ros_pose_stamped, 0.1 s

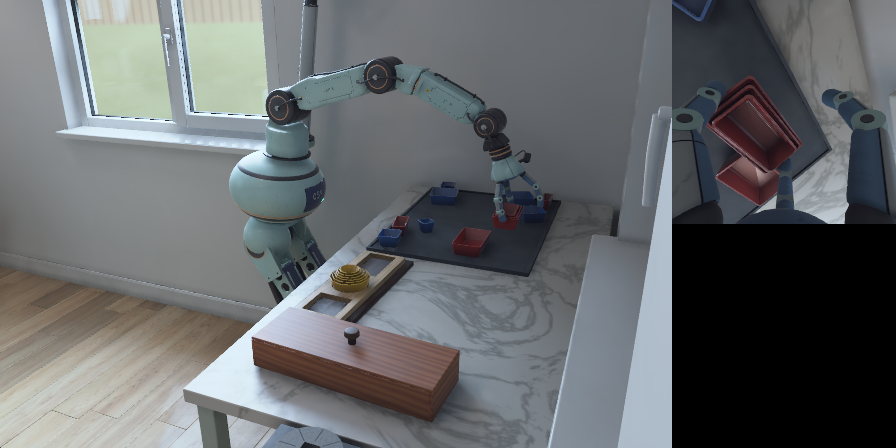R 754 -84 109, 38 -1 -92, 45 -87 19, 120, tips 0 -75 147, 48 28 150, -63 39 147. Base. Camera 994 -1751 700, -41 84 -36, 90 43 -4
pose: {position: {x: 0.7539, y: -0.0839, z: 0.1086}, orientation: {x: 0.950, y: 0.245, z: 0.187, w: 0.054}}
gripper: {position: 0.1204}
thumb: {thumb_x: 0.0000, thumb_y: -0.0752, thumb_z: 0.1472}
index: {index_x: 0.0478, index_y: 0.0276, index_z: 0.1503}
middle: {middle_x: -0.0630, middle_y: 0.0393, middle_z: 0.1472}
base: {forward: 0.0000, left: 0.0000, turn_left: 0.000}

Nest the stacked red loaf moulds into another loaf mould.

pose: {position: {x: 0.7279, y: -0.1221, z: 0.1176}, orientation: {x: 0.951, y: 0.243, z: 0.185, w: 0.054}}
gripper: {position: 0.1054}
thumb: {thumb_x: 0.0000, thumb_y: -0.0622, thumb_z: 0.1497}
index: {index_x: 0.0479, index_y: 0.0276, index_z: 0.1502}
middle: {middle_x: -0.0520, middle_y: 0.0242, middle_z: 0.1496}
